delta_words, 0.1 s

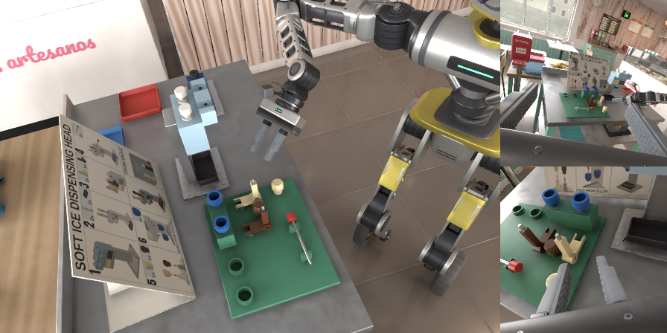R -49 725 626, -54 60 -59, -74 0 68, 34. L 517 438 274, -99 7 9, 8 -8 99, 110. Camera 833, -8 78 62, 99 11 0

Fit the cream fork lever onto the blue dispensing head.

R right 2 down 2 near 21 cw 10 L right 0 tipaway 0
